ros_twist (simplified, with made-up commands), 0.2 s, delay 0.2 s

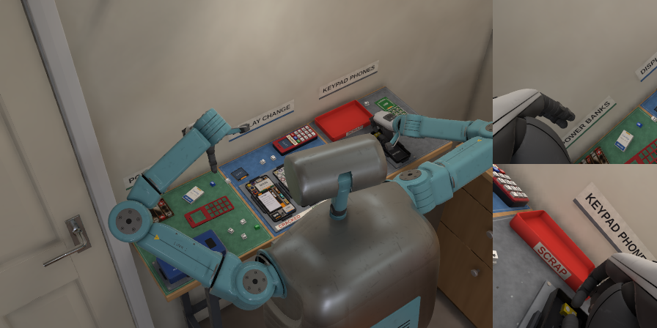R 478 -510 12, 25 -9 -97, 97 -4 25, 5, tips 18 32 106, 18 59 108, 6 44 65. L 463 139 323, 0 0 -100, -100 0 0, 96, tips 15 12 123, 21 -106 124, 4 -106 125. Base. Camera -590 612 1551, 58 -33 -74, -53 -84 -4

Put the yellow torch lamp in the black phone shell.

right_twist: {linear: {x: 0.002, y: 0.009, z: 0.018}, angular: {x: 0.00, y: 0.00, z: 0.00}}
right_gripper: {position: 0.005}
right_thumb: {thumb_x: 0.000, thumb_y: 0.000, thumb_z: 0.000}
right_index: {index_x: 0.000, index_y: 0.000, index_z: 0.000}
right_middle: {middle_x: 0.000, middle_y: 0.000, middle_z: 0.000}
left_twist: {linear: {x: -0.001, y: 0.006, z: 0.015}, angular: {x: 0.00, y: 0.00, z: 0.00}}
left_gripper: {position: 0.096}
left_thumb: {thumb_x: 0.000, thumb_y: 0.000, thumb_z: 0.000}
left_index: {index_x: 0.000, index_y: 0.000, index_z: 0.000}
left_middle: {middle_x: 0.000, middle_y: 0.000, middle_z: 0.000}
cmd_vel: {linear: {x: 0.000, y: 0.000}, angular: {z: 0.00}}
